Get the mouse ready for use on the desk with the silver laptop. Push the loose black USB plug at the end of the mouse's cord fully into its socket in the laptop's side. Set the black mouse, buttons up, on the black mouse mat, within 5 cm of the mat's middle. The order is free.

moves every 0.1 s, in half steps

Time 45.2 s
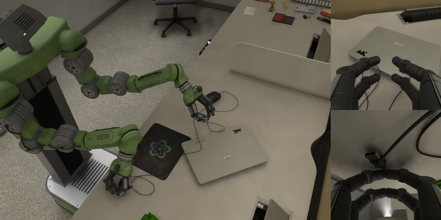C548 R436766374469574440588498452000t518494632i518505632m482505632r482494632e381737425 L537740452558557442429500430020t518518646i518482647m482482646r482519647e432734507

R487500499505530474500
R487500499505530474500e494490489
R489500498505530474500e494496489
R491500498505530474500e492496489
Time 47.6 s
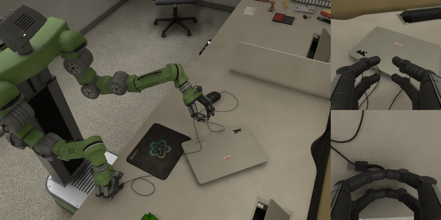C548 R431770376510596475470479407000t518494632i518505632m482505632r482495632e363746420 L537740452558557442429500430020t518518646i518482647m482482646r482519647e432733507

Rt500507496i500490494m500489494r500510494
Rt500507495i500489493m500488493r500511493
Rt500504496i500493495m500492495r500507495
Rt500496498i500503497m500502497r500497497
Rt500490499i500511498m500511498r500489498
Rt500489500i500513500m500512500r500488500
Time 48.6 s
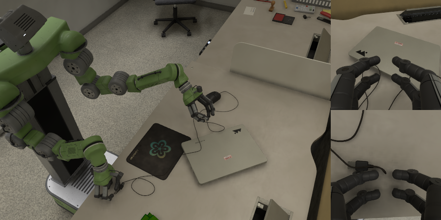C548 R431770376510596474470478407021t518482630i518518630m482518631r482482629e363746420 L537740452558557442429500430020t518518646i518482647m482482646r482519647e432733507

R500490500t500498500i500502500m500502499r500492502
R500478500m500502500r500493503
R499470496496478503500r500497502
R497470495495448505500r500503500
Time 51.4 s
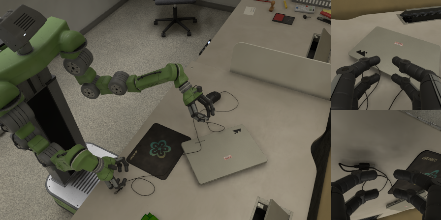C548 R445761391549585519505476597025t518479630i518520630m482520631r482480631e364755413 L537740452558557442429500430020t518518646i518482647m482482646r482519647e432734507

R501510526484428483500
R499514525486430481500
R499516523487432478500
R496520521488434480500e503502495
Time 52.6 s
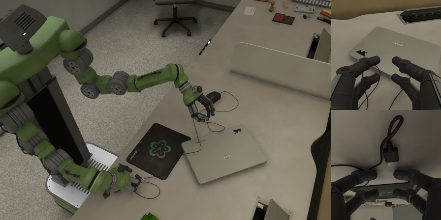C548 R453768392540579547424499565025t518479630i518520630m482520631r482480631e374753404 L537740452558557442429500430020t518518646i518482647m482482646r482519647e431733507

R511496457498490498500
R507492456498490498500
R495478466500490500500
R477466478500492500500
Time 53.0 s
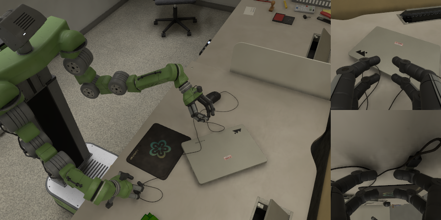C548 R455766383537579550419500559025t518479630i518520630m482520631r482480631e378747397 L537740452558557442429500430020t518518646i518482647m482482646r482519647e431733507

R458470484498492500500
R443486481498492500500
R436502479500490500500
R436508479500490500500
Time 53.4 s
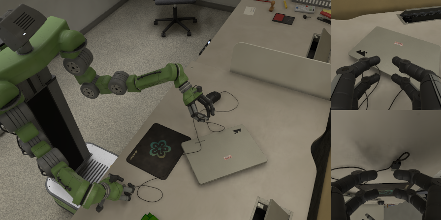C548 R445762379534579552416500554025t518479630i518520630m482520631r482480631e372740397 L537740452558557442429500430020t518518646i518482647m482482646r482519647e431733507

R454506485500492500500
Re490476502 Le502502500
hold
hold
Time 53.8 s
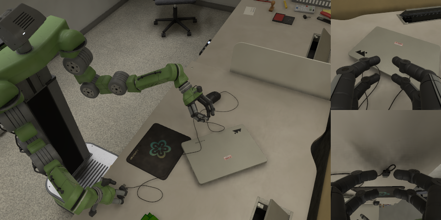C548 R439763377532579553414500551025t518479630i518520630m482520631r482480631e368735398 L537740452558557442429500430020t518518646i518482647m482482646r482519647e431733507

R515500511502514500500t500501500i500499500m500498500r500502500
R528498519502528500500t500501500m500499499r500501500e499530516
R535498523502536498500t500502499i500496498m500495498r500504498e495532524 Le504500499
R537496523502536498500t500502500i500498500m500498500r500502500
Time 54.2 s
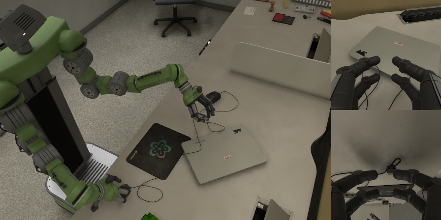C548 R444763380540578548424500564022t518481630i518519630m482518630r482481630e367740401 L537741452558558442429500430020t518518646i518482647m482482646r482519647e432734507

R538496525502536498500t500501500m500498500r500502500
R537498523502534498500t500504499i500495498m500495498r500506498
R533504520502530498500t500500501i500500501m500500501r500500501
R528510517502524498500t500502500i500496499m500496499r500504499
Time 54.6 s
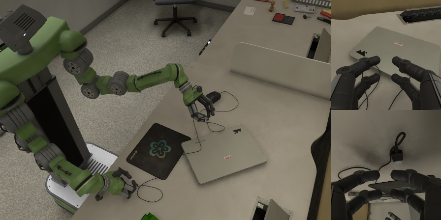C548 R453763384551577537441500581016t518483630i518515629m482514629r482485629e367746406 L537740452558557442429500430020t518518646i518482647m482482646r482519647e432734507

R519514512502518498500t500501501i500501502m500502502r500499502
R512516510500510500500m500501501r500499501
R505516503500504500500m500502501
R500514502
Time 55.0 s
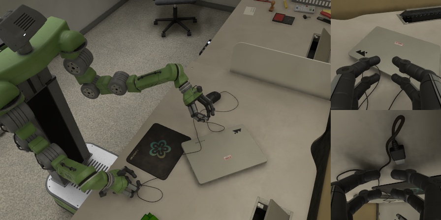C548 R456767386555577533448500586016t518484631i518516631m482515631r482485631e366749409 L537740452558557442429500430020t518518646i518482647m482482646r482519647e432734507

hold
hold
Rt500503500i500497500m500497500r500503500
Rt500505500i500495500m500495500r500505500
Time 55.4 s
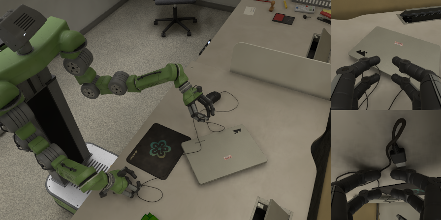C548 R456767386555577533449500586012t518486630i518514630m482514631r482485631e366750409 L537740452558557442429500430020t518518646i518482647m482482646r482519647e432734507

Rm500495500r500505500
Rt500503501i500495501m500495500r500505500
Rt500503501i500495501m500495500r500505500
Rt500503500i500495500m500495500r500505500
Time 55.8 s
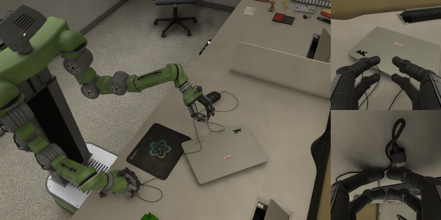C548 R456767386555577533449500586001t518491631i518508631m482508631r482492631e366750409 L537740452558557442429500430020t518518646i518482647m482482646r482519647e432734507

Rt500504500i500495500m500495500r500505500
Rt500504500i500495500m500495500r500505500
Rt500504500i500495500m500494499r500506499
Rt500504500i500495500m500494499r500507499
Rt500505499i500495499m500494498
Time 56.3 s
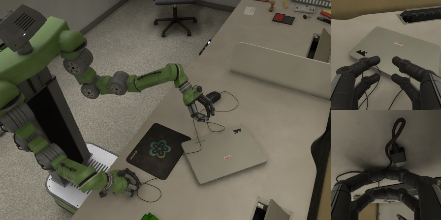C548 R456767386555577533449500586000t518494632i518505632m482506633r482494633e366750409 L537740452558557442429500430020t518518646i518482647m482482646r482519647e432734507

R498504500t500502498i500495497m500494496r500506496
Rt500506495i500490493m500488492r500511492
Rt500509494i500486491m500484489r500515489
R498502500t500510494i500485491m500484489r500516489
R498492498
R496482493
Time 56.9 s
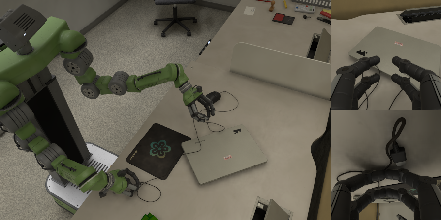C548 R456766385555577533449500586000t518494632i518505632m482506632r482495632e366749409 L537740452558557442429500430020t518518646i518482647m482482646r482519647e432734507

R496478480500498500500t500508494i500487491m500486491r500514491
R493484469500494500500t500506496i500491494m500489494r500510494
R491492459500492500500t500505497i500492495m500490495r500509495
R489498455500490500500
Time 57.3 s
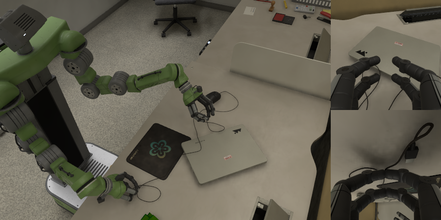C548 R455764378553577536445499583000t518494632i518505632m482506633r482495632e368746404 L537740452558557442429500430020t518518646i518482647m482482646r482519647e432734507

R488500453500490498500
R489502457500490498500t500505496m500490494
R492510469
R496518482m500491494
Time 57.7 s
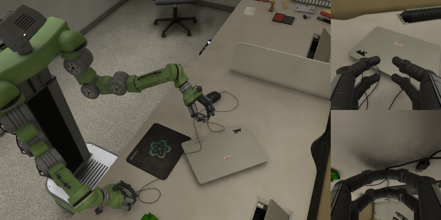C548 R453766371551577539440500580000t518494632i518505632m482506633r482495632e370743398 L537740452558557442429500430020t518518646i518482647m482482646r482519647e431734507

R498514492t500501498i500497497m500496496r500503496
R498504498t500492499i500507499m500507498r500493498
Rt500487499i500514499m500513498r500486498
Rt500488500i500514500m500513500
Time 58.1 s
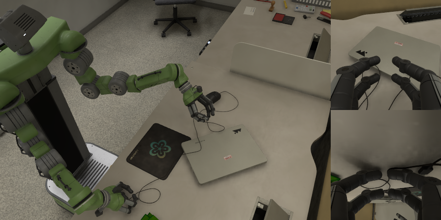C548 R453767370552577538440500580013t518484631i518513631m482514630r482486630e370744398 L537740452558557442429500430020t518518646i518482647m482482646r482519647e431734507

Rm500509500r500491500
hold
Ri500502500
hold
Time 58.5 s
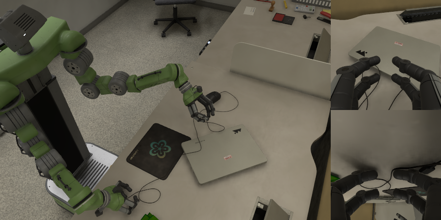C548 R453767370552577538440500580024t518480631i518520631m482520630r482480630e370744398 L537740452558557442429500430020t518518646i518482647m482482646r482519647e431734507

hold
R498496500500498500500
R494484501500496500500
R488474502500494500500
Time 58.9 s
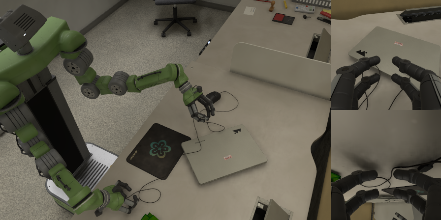C548 R453765370551577539439500579024t518480631i518520631m482520630r482480630e370743398 L537740452558557442429500430020t518518646i518482647m482482646r482519647e431734507

R477474507498488500500
R468482513498482502500
R459492521498478502500
R454498524498476502500
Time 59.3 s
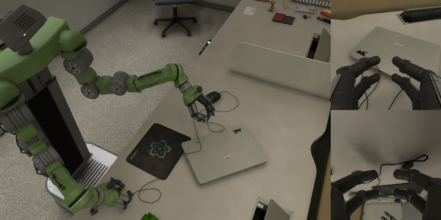C548 R446762373545578544429500571024t518480631i518520631m482520630r482480630e368740398 L537740452558557442429500430020t518518646i518482647m482482646r482519647e431734507

R452502526498474502500
R456502525498476502500
R473502516498484502500
R489500506
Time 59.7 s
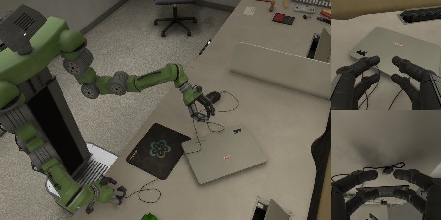C548 R439763377537579549421500561024t518480631i518520631m482520630r482480630e365737401 L537740452558557442429500430020t518518646i518482647m482482646r482519647e431734507

hold
hold
R502500508500514500500i500499500
R507502515500528500500
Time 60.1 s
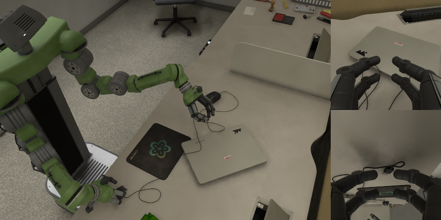C548 R439763378540579546424500566024t518480631i518520631m482520630r482480630e365738401 L537740452558558442429500430020t518518646i518482647m482482646r482519647e432734507

R508504517500534500500
R510502516500534500500
R509504514500534500500
R509504514500534500500
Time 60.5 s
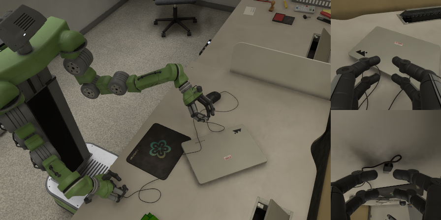C548 R442764381550579535443500582023t518480631i518519631m482520630r482480630e361745407 L537740452558557442429500430020t518518646i518482647m482482646r482519647e432734507

R507506513502528500500
R504508509502520500500
R501512506500510500500
R498514502
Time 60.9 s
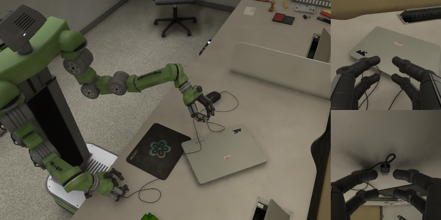C548 R443766382554579529453499589023t518480631i518519631m482520630r482480630e358749412 L537740452558557442429500430020t518518646i518482647m482482646r482519647e432734507

R498514500
R498512500
hold
R498506500
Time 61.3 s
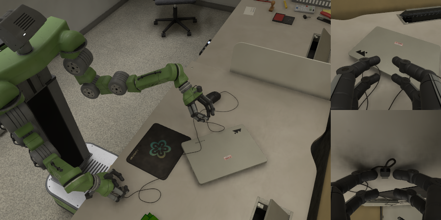C548 R443768382554579529453500588023t518480630i518519630m482520630r482480630e358750412 L537740452558557442429500430020t518518646i518482647m482482646r482519647e432733507

Rt500503500i500498500m500497500r500503500
Rt500505500i500495500m500495500r500505500
Re505524495
Rm500495500r500505500e505524495
Rt500502501i500496501m500495500r500505500
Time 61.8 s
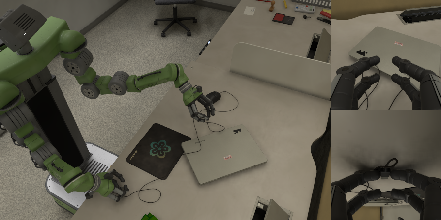C548 R443768382554579529453500589014t518485630i518515630m482515630r482485630e358752411 L537740452558557442429500430020t518518646i518482647m482482646r482519647e432734507

Rt500497501i500501501m500495500r500505500
Rm500495500r500505500
Rm500495500r500505500
Rm500495500r500505500
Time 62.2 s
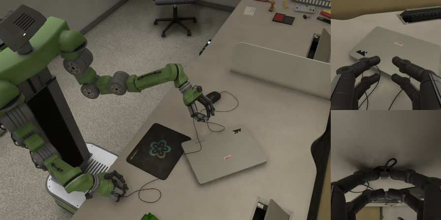C548 R443768382554579529453500588015t518483630i518514630m482509631r482491631e359752411 L537740452558557442429500430020t518518646i518482647m482482646r482519647e432734507

Rm500495500r500505500
Rm500495500r500505500
Rm500494500r500505500
Rm500494499r500506499
Rt500503500i500498500m500495497r500505497
Rt500506499i500494498m500492494r500508494
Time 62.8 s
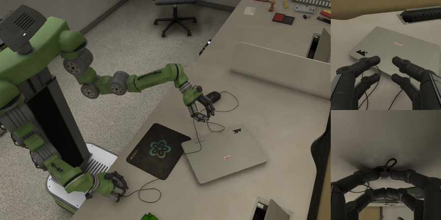C548 R443768382554579529453500588015t518484630i518514630m482506633r482494633e359752411 L537740452558557442429500430020t518518646i518482647m482482646r482519647e432734507

Rt500507498i500491497m500489492r500511492
Rt500506498
hold
Rt500506498
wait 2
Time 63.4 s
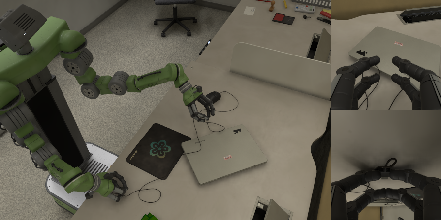C548 R443768382554579529453500588011t518486630i518513630m482505632r482494632e359752411 L537740452558557442429500430020t518518646i518482647m482482646r482519647e432734507

R498498500t500511495i500485492m500482488r500518488 L480508484
R498490502t500517490i500476484m500474479r500526479 L462518465500498500500
R503482504t500519487i500472480m500471474r500529474 L456524456500496500500
R508476507t500516489i500476484m500475480r500526480 L465526458
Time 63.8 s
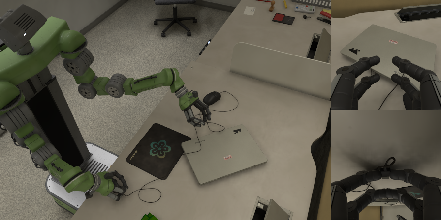C548 R444766382554579529453499588010t518487630i518513630m482505631r482495631e359751411 L531744446559557443430500429020t518518646i518482647m482482646r482519647e427737505

R521468512t501513492i500481488m500479485r500521485 L477534460500498500500
R537464519t501510495i500485492m500483490r500516490 L490540461
R557468521500502500500 L500538469
R572478520500506500500t500510494m500483489 L503536477
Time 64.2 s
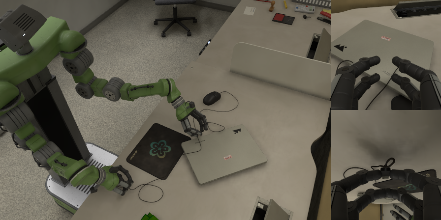C548 R451760385554579529454499589010t519487631i518513631m482505632r482495632e365747410 L529751438559558443431500428020t518518646i518482647m482482646r482519647e424740502

R587490517500508498500t500511493i500483490m500482487r500518488 L507532484
R599498514500508498500t500513492i500481488m500479485r500521485 L508528488
R605502513500510498500t500514490i500478485m500477481r500523482 L505522495
R605504513500510498500t500516489i500475483m500474479r500525480 L500518500
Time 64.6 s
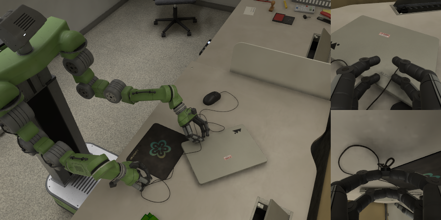C548 R471759388555579526458499591010t519487631i518513631m482505632r482495631e377744407 L531758435559558443431500428020t518518646i518482647m482482646r482519647e425742501

R605504513500510498500t500518487i500473480m500472476r500527477 L496514503
R605504513500510498500t500519486i500471478m500470474r500529474 L496520503
R605506513498512498500 L498526502
R603508513498510498500m500471474 L498532502m500501500
